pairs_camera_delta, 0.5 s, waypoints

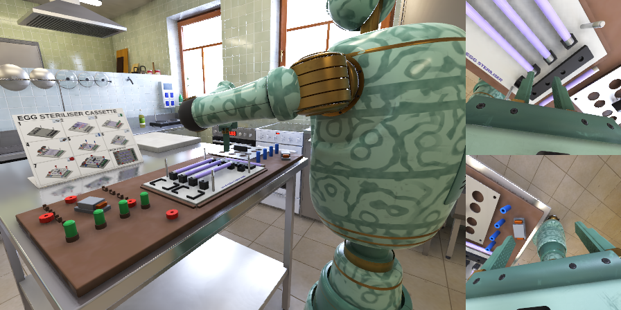R 341 -191 1103, 3 97 26, 99 -6 12, 110. L -24 -30 917, 3 97 25, 4 -25 97, 34. Base. Camera 323, -3 -97 -26

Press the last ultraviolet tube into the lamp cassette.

R: position x=+1 y=+1 z=+0 rotation rx=-0.1 ry=-0.1 rz=+0.0 | L: position x=+47 y=-11 z=+91 rotation rx=+1.2 ry=+33.8 rz=+8.9 | base forward=+0 left=+0 turn_left=+0.0
